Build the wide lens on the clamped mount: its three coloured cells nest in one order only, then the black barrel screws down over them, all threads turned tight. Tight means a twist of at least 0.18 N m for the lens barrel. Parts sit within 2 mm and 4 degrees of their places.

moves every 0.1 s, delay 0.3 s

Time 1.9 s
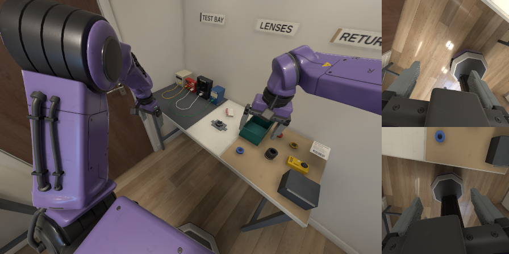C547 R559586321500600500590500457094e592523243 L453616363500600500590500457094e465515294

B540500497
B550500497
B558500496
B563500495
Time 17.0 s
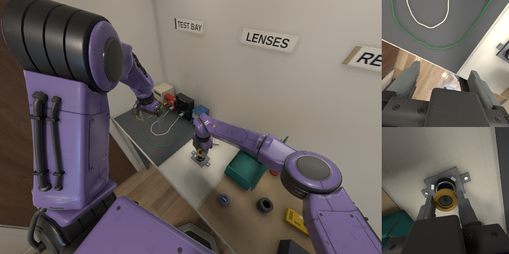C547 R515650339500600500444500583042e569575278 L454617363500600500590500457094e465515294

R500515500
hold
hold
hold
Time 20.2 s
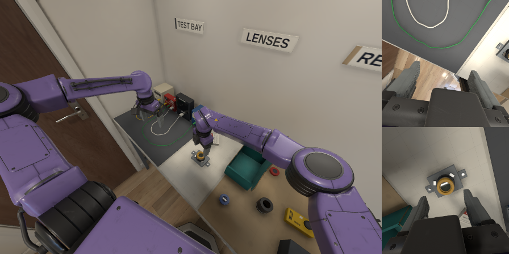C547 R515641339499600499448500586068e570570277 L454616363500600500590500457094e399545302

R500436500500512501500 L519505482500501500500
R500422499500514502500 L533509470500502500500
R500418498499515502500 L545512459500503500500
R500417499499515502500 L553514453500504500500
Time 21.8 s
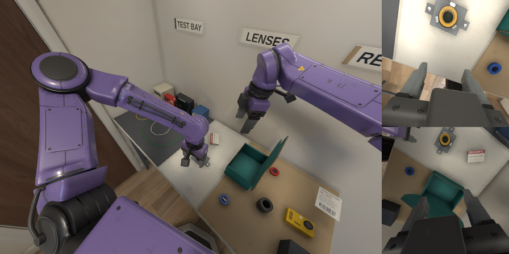C547 R553588331492600501504499600068e596544259 L508632315499600500584501446068e432536317

R581500483500515502500 L553533451499504499500e577514493
R581500483500515501500 L547540457499503499500e572521491
R576509484500516501500 L536541466499503499500e559524491
R568524486500517501500 L525535477e543521493
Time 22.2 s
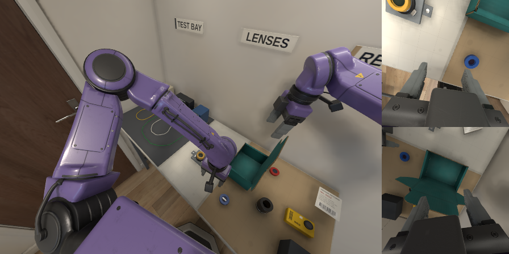C547 R576588326490600502520500598068e611546247 L524638300499600501582501443068e458535318

R551544490501518501500 L515524487e526515496
R531563494501517501500 L508513495500501499500
R513575498501516501500
R503580500501515501500
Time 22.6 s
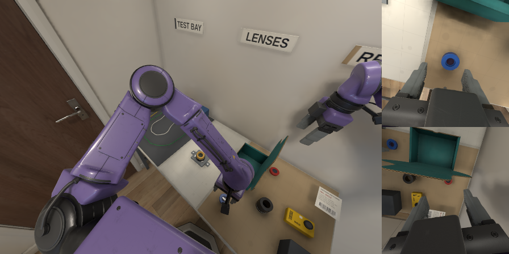C547 R604592321489599505539500592068e619549237 L538651287499600500580501440068e479542316

R499581501501515501500
R499582500501515501500
R500581500501515502500
R500578500502514502500
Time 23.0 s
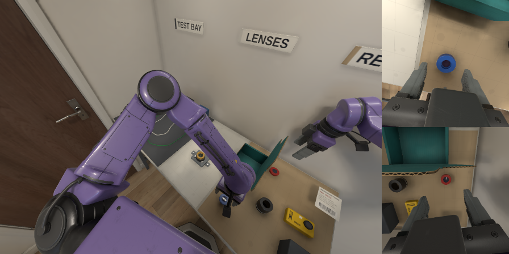C547 R610616320489599508556500583068e625560232 L539654286500600500580500440068e482544315

R500567500502512501500
R499551500501509501500
R499532500501506500500
hold
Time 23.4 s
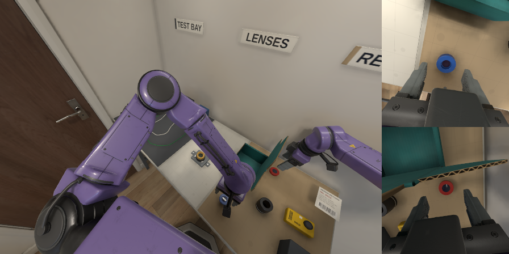C547 R610643320488599511569500573068e627571232 L539654287500600500580500440068e482544315

R500506500
hold
hold
hold
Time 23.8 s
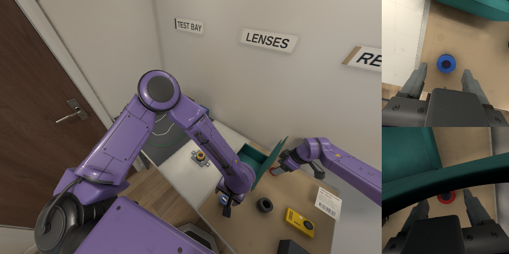C547 R610654320489599512574500568068e627577233 L539654287500600500580500440068e482544315

R500504500 L500504499
R500509500 L500510499
R500518500 L500519499
R500524500 L501525499
R500524500 L501525499
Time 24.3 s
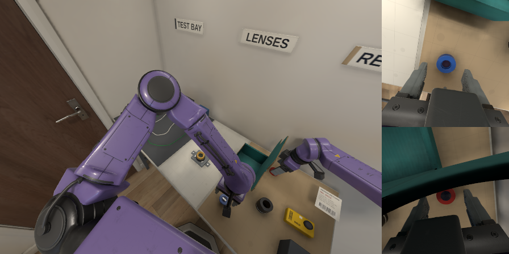C547 R610654320489599513574500568068e627578233 L539654286500600500580500440068e482544315

R500518500 L501520500e508513501
R499511500 L500512500
hold
hold
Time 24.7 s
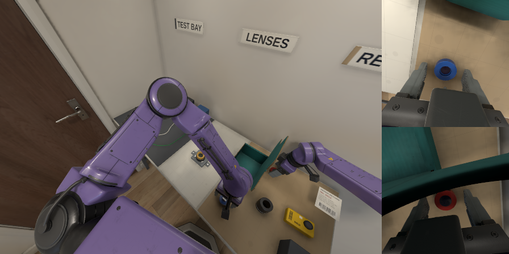C547 R610661320489599512574500568068e626580234 L540662286500600500580500440068e486548314

R500500499500500500462 L500500500500500500462
hold
hold
hold
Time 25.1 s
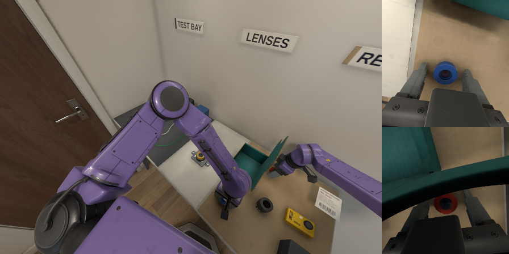C547 R610663320489599513574500568068e626581234 L540664286500600500580500440066e487550315

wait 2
L499491500
L499479502
L496460507e477476502
L492445514e464471505
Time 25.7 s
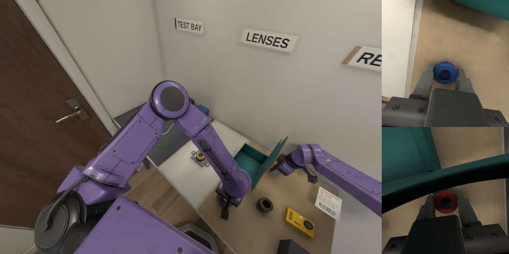C547 R610663320489599513574500568043e626581234 L540664286500600500580500440043e487550315

L485442531e449472510
L477449547500500500500e441480513
L470466563e437492517
L466480571e439502517
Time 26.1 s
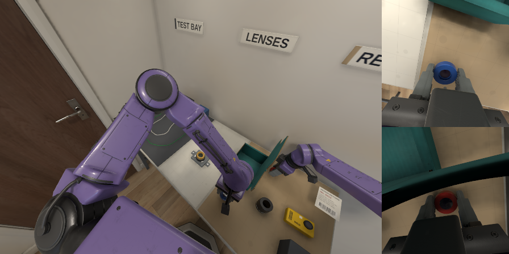C547 R610663320489599513574500568043e626582234 L538651289500600500580500440043e481544315

L463493576e443511516
L463500577e449515513
L464508575e457520512
L466514569e466522510
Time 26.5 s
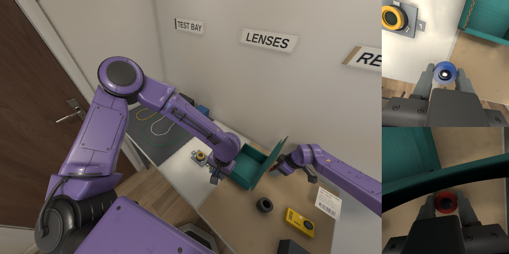C547 R610663320489599513574500568043e626582234 L529639309501600500580499440043e461539320

L474519553
L482521535
L491515518
hold
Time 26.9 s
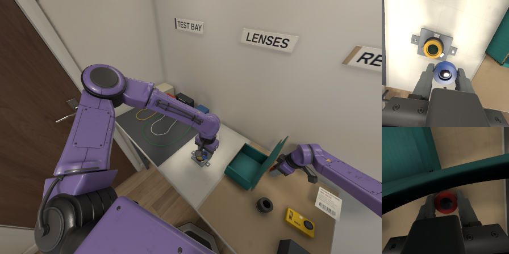C547 R610663320489599513574500568043e626581234 L519641330501600500580499440043e446545324

L499502502
hold
hold
L500504499
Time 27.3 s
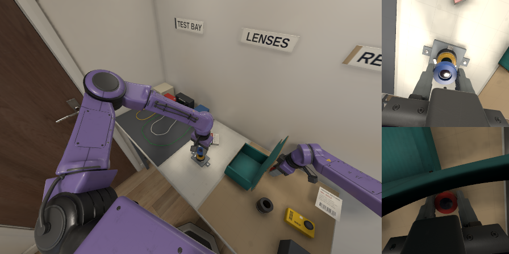C547 R610663320489599512574500568043e626581234 L515646339500600500580500440043e443549326

L501509499
L501516499
L501521500
L501519500
L500514500
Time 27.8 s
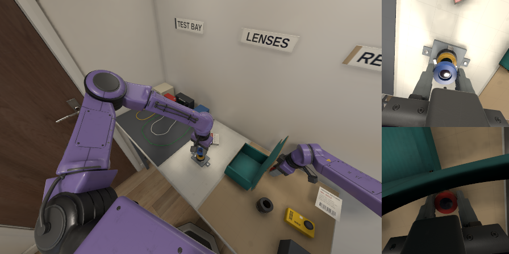C547 R610663320489599512574500568043e626581234 L515647339500600500580500440043e443549326

L500508499e501508503
Le499505502
L500501500
hold
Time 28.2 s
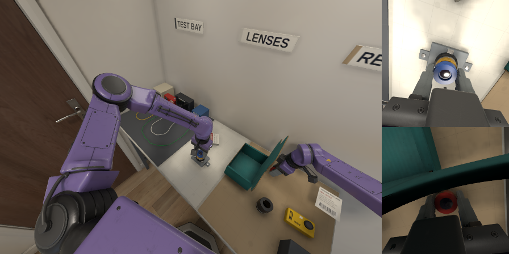C547 R610663320489599512574500568043e626581234 L515653339500600500580500440043e446552327

hold
L500501500500500500516
hold
hold
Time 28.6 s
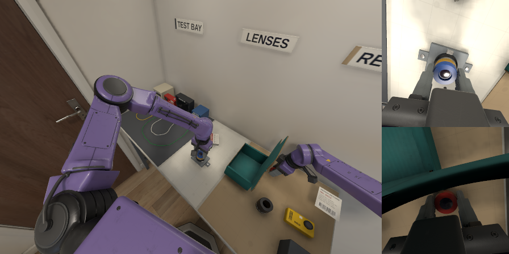C547 R610663320489599513574500568043e626582234 L515654339500600500580500440043e446553328

hold
R500498500 L500498500
R500492500 L499491500
R500481500500498500500 L498482501
R500463500500494500500 L491467504
